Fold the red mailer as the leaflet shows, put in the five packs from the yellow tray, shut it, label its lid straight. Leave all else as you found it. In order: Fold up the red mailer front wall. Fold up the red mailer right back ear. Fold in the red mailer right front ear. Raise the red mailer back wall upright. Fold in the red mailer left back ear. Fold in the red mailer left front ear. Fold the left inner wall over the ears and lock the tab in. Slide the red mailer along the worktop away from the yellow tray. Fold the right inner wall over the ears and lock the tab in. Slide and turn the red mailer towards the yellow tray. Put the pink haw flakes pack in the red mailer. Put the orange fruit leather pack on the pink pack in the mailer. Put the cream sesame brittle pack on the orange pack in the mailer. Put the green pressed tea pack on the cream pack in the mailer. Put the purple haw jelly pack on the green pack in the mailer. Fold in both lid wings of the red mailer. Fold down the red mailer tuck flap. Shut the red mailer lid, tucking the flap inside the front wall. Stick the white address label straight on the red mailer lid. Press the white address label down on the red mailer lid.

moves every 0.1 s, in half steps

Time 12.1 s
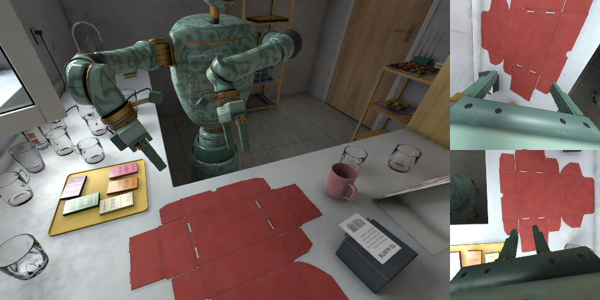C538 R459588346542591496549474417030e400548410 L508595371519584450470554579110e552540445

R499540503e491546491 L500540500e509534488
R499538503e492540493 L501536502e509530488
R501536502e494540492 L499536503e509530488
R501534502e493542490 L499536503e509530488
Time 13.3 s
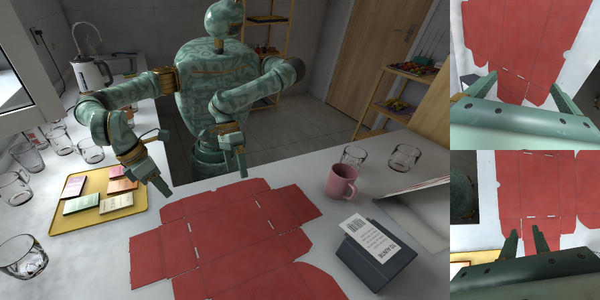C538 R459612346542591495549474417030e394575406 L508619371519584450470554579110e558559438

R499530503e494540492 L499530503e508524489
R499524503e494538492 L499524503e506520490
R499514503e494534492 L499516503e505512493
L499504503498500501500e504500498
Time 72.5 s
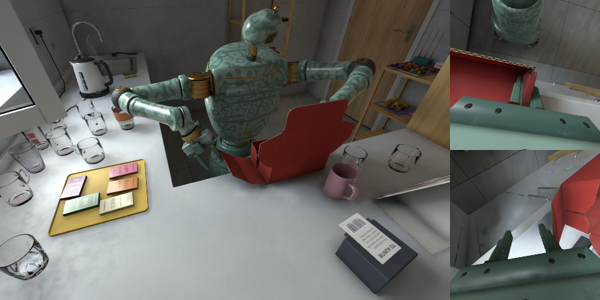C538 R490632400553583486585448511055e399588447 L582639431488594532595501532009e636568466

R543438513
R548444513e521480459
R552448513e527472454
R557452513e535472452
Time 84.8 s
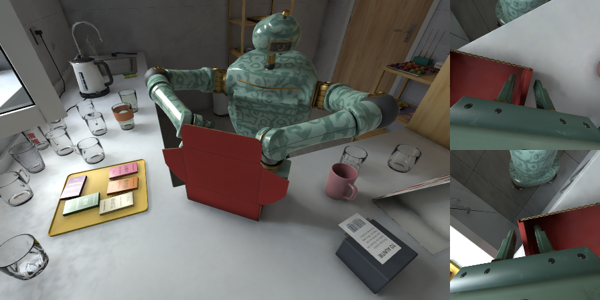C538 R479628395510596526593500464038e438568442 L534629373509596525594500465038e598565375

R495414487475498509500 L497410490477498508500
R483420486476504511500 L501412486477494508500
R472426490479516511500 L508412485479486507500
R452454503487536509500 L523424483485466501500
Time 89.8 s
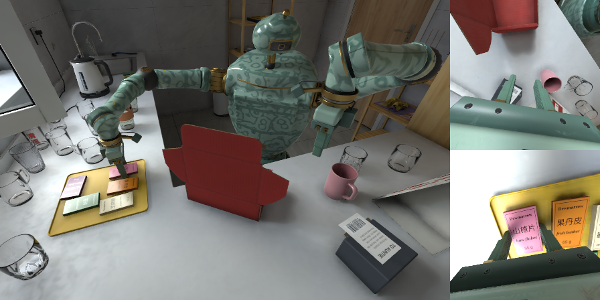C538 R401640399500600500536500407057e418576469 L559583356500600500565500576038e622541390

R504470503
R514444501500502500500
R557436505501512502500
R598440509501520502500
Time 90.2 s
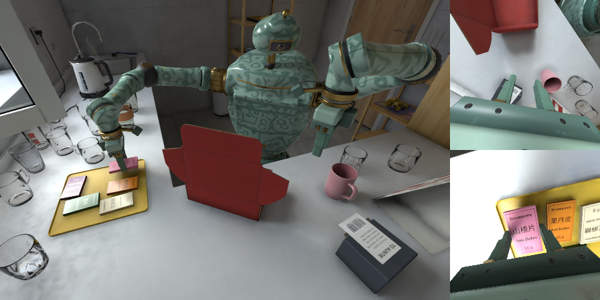C538 R406631400500600500533500406057e419571471 L559583356500600500565500576038e622541390

R620446513500526500500
R625450512501526497500
R628452506501528497500e513468491 Le500500500
R630458496502528499500
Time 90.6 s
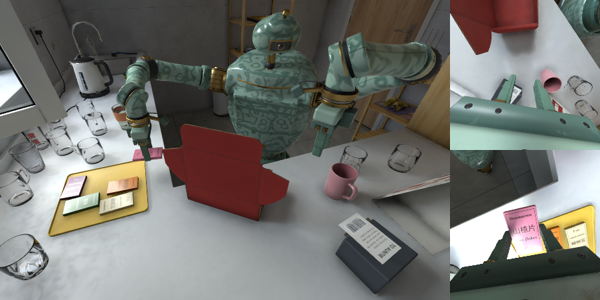C538 R432620401500600500514500401057e420565472 L559583356500600500565500576038e622541390

R627470479500528500500
R626482464500530500500
R626490451499530498500
R625492444499530498500
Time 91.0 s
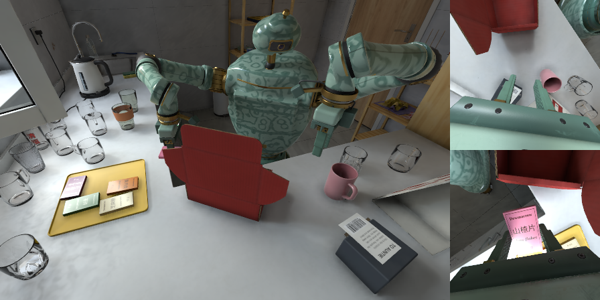C538 R458616394499600500493500400057e427561459 L559584356500600500565500576038e622541390

R624494443499530498500
R625498444499530498500
R617508447499528498500
R606524452499524498500
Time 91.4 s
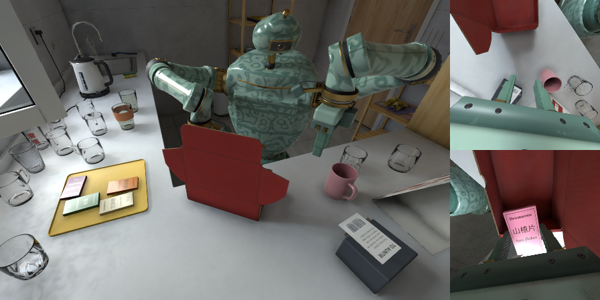C538 R483616382499600501472501404057e443561441 L559583356500600500565500576038e622541390

R570556469497516499500
R533584485497508499500
R509592495
R503586501
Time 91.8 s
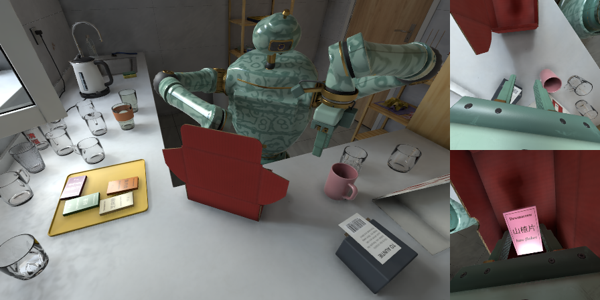C538 R492631377500600500465500406057e448570433 L559584356500600500565500576038e622541390

R501564502
R501540502
R499518503
hold
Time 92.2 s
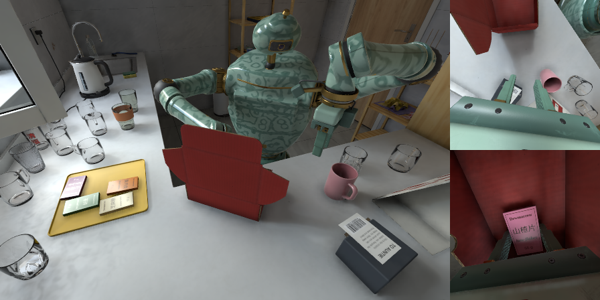C538 R492640377500600499465499406057e447575433 L559583356500600500565500576038e622541390

hold
hold
R500498500500500500500
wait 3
R501500502500500500514
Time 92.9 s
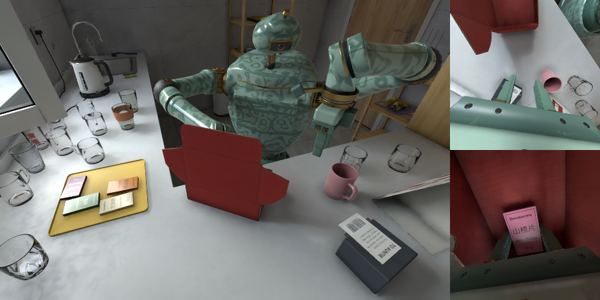C538 R492640377500600500465500406057e447575433 L559584356500600500565500576038e622541390

R501500502500500500511
R499496503
R497456506
R492406511
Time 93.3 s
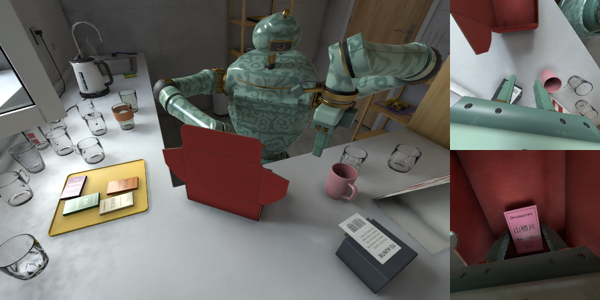C538 R492634378500600500465500406068e446570434 L559584356500600500565500576038e622541390

R478382519501498502500
R460388526502492504500
R426426535501484506500
R395468545502478508500
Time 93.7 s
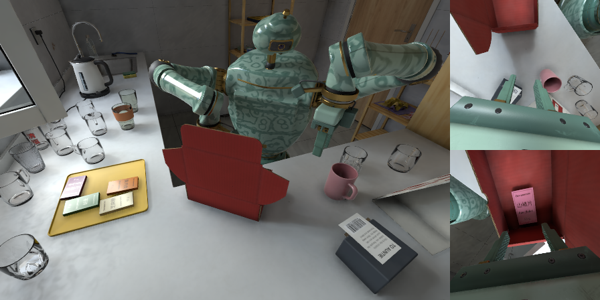C538 R483616383498600499470499405068e442560441 L559584356500600500565500576038e622541390

R375494551503474510500
R371502551504472512500
R374502549502472512500
R373502550502472512500
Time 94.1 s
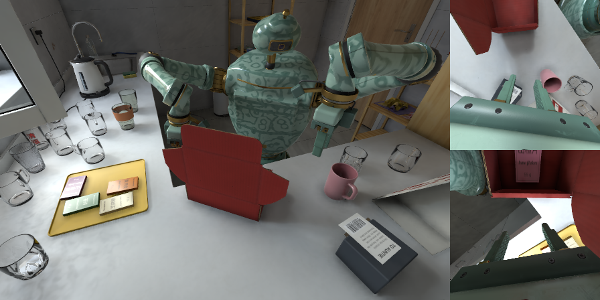C538 R457615393491600499490498401068e429558457 L559584356500600500565500576038e622541390

R371504551502472512500
R374504549502472512500
R373510534501472511500
R375518513501472511500
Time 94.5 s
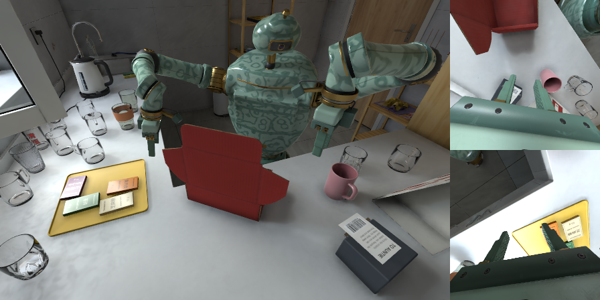C538 R431616402483599497510498401068e421560474 L559583356500600500565500576038e622541390

R395532470502476508500
R421544424503482505500
R441552395502486504500
R453554391499488503500
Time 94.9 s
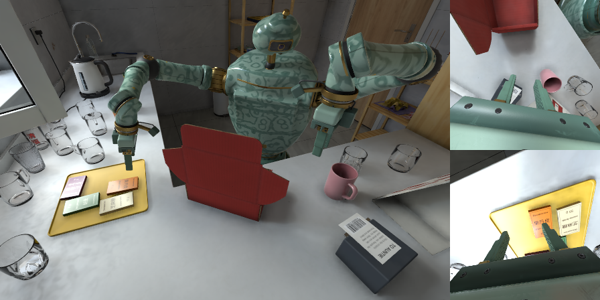C538 R412625390481598496524501403068e423565464 L559584356500600500565500576038e622541390

R469538426496492502500
R487516468496496502500
hold
hold
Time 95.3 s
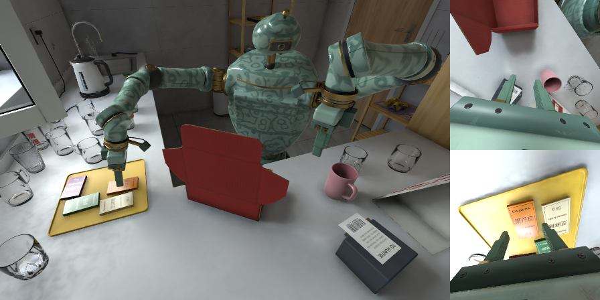C538 R408629380480598494528500404068e427569454 L559583356500600500565500576038e622541390

hold
hold
hold
R498520501
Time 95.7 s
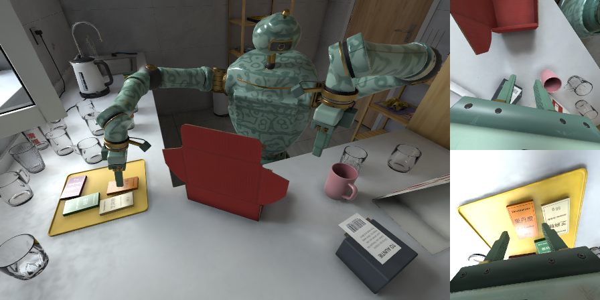C538 R408630380480598494528500404068e427569455 L559583356500600500565500576038e622541390

R496540500
R496542500
R500526500
R501520502
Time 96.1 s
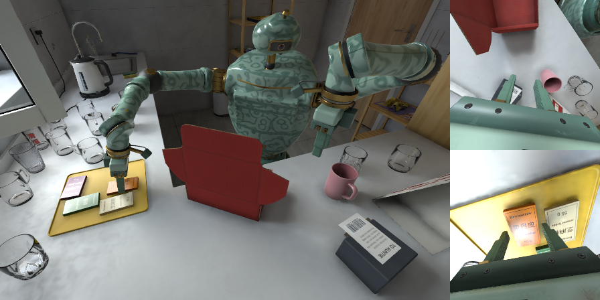C538 R408637380480598494528500404068e427573454 L559584356500600500565500576038e622541390

R501516502
R501512502
hold
hold
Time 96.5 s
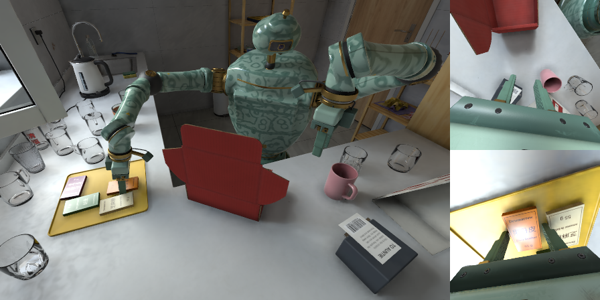C538 R408640380480598494528500404068e426575454 L559583356500600500565500576038e622541390

hold
R500498500500500500460
R500498500500500500460
R501498502500500500460
R501498502500500500490
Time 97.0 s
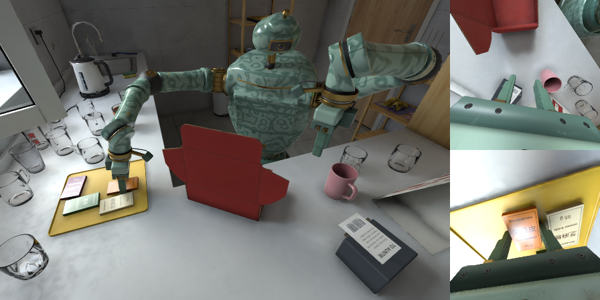C538 R408640380480598494528500404057e426575454 L559584356500600500565500576038e622541390

R501498502500500500490
R501498502500500500490
R502482504
R502452508500502500500
R513430534500504500500
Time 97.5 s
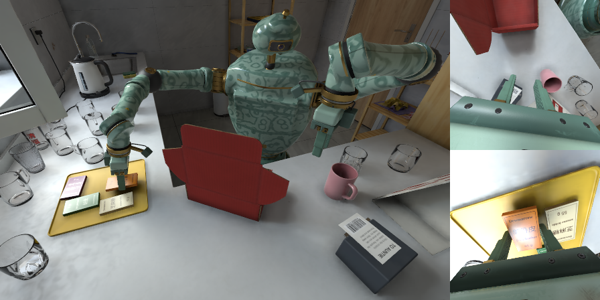C538 R408634381480598494527500404057e426572455 L559584356500600500565500576038e622541390

R531428574500508500500
R544432603500512500500
R554434609502514499500
R577444584504518498500
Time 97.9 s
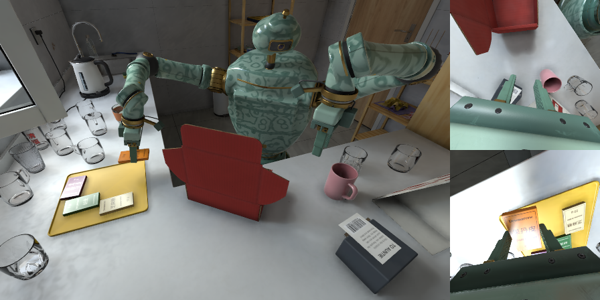C538 R418620401479598495519499402057e420563473 L559583356500600500565500576038e622541390

R605462535504524498500
R624478490503528501500
R630490462503528501500
R630494451500526500500
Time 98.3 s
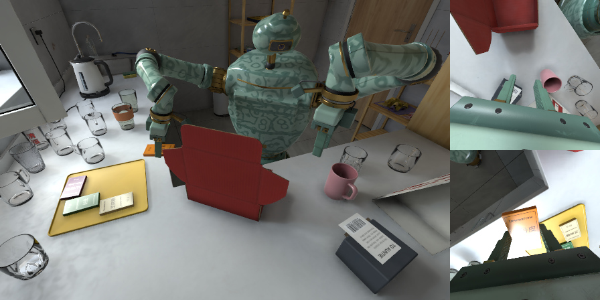C538 R444616398478598501499501400057e425558466 L559584356500600500565500576038e622541390

R629496449499526498500
R632496450499528498500
R631496448499528498500
R631498448499526498500
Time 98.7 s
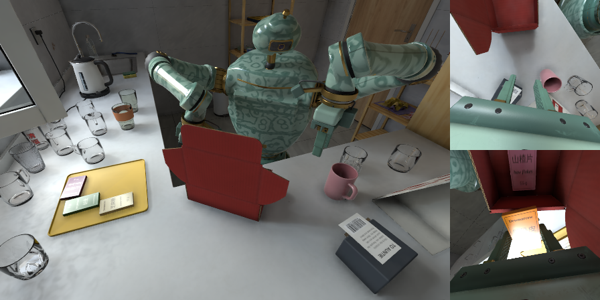C538 R471615386479598505479501402057e440556446 L559583356500600500565500576038e622541390

R631500448497526499500
R611520457497522499500
R583552469497516499500
R547580482499510498500
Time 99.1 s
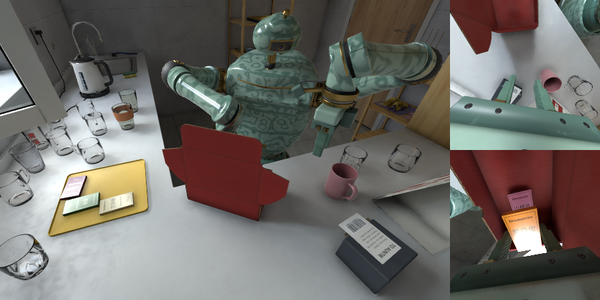C538 R491622378480598507466500406057e457560432 L559584356500600500565500576038e622541390

R521592493
R506580499
R501554502
R501528502
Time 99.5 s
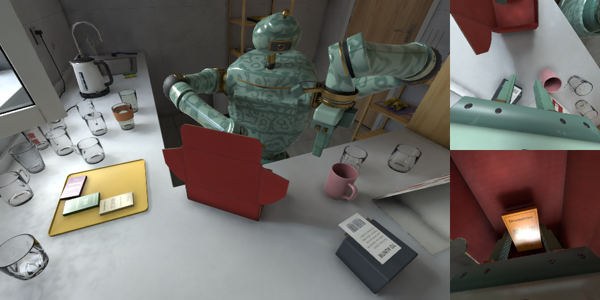C538 R492636377481598508465500407057e458570428 L559583356500600500565500576038e622541390

R501510502
hold
hold
R500500500500500500514
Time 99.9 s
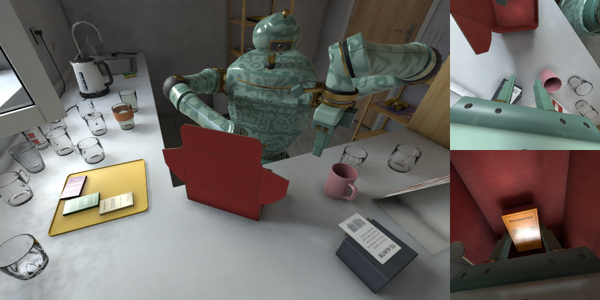C538 R492637377481598508465500407060e457571428 L559583356500600500565500576038e622541390

R500500500500500500511
hold
R501498502
R498466505
R493412513
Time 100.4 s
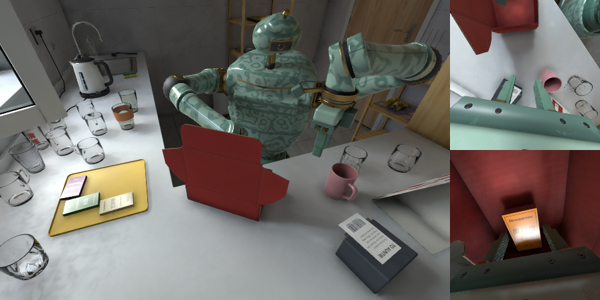C538 R492635377481598508465500406071e457569428 L559584356500600500565500576038e622541390

R474388523499494503500
R441400534500486504500
R407436543501476506500
R381472548502468508500
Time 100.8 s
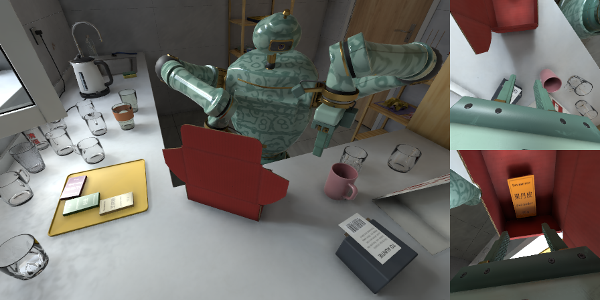C538 R481616384478597504474498403068e449556438 L559584356500600500565500576038e622541390

R369496552502464508500
R364502555502462508500
R367504553503462510500
R366504551503462510500
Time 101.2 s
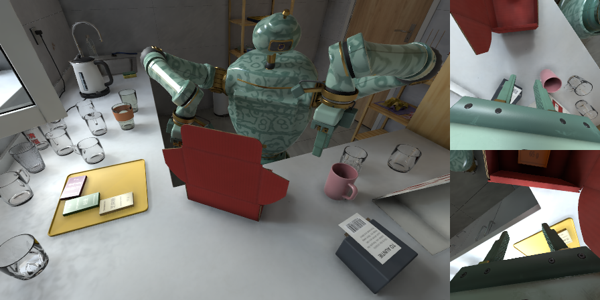C538 R453615395472596498501498400068e432554457 L559583356500600500565500576038e622541390

R369506539502464508500
R368512516500464509500
R385522476500470509500
R411530423500480504500
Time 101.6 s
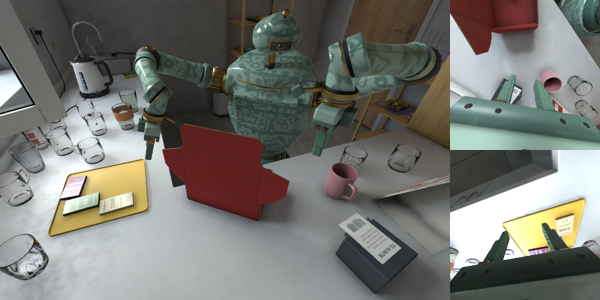C538 R427618398468594491526499403068e423558471 L559583356500600500565500576038e622541390

R436536385501488502500
R446538374501490502500
R453536382499490503500
R460530396496492502500
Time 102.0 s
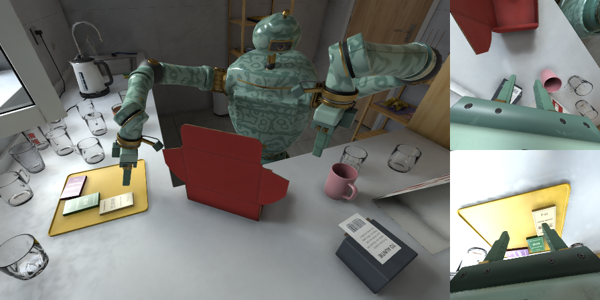C538 R414626373469594490533501406068e431565451 L559584356500600500565500576038e622541390

R466526407496494502500
R476520434
R488510470
R496502493498498501500
